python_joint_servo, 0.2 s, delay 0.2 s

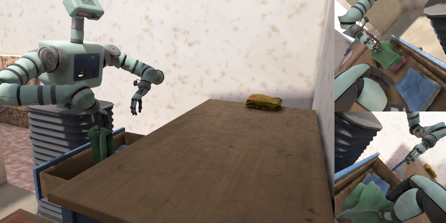R joints 24 73 -24 118 125 -73 -34, 379 -243 863, 0 7 -100, 6 100 7, 12, tips 13 26 106, 17 51 106, 4 49 106. L joints 59 44 -52 118 98 -78 10, 388 19 882, 0 0 -100, -3 100 0, 39, tips 13 -14 105, 18 -65 106, 4 -65 105. Torso joints 218. Base. Camera 1065 -1082 1214, -41 88 -25, 90 43 1
right.servo_j([0.415, 1.281, -0.412, 2.062, 2.173, -1.282, -0.590])
right.gripper.move(0.012)
right.move_thumb(0.013, 0.026, 0.106)
right.move_index(0.017, 0.051, 0.106)
right.move_middle(0.004, 0.049, 0.106)
left.servo_j([1.023, 0.765, -0.914, 2.063, 1.704, -1.361, 0.166])
left.gripper.move(0.039)
left.move_thumb(0.013, -0.014, 0.105)
left.move_index(0.018, -0.065, 0.106)
left.move_middle(0.004, -0.065, 0.105)
torso.move(0.218)
base.move(0.000, 0.000, 0.000)

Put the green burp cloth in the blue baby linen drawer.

right.servo_j([0.388, 1.227, -0.441, 2.013, 2.120, -1.269, -0.644])
right.gripper.move(0.000)
right.move_thumb(0.013, 0.034, 0.104)
right.move_index(0.018, 0.047, 0.105)
right.move_middle(0.004, 0.047, 0.105)
left.gripper.move(0.038)
left.move_thumb(0.013, -0.013, 0.104)
left.move_index(0.018, -0.065, 0.105)
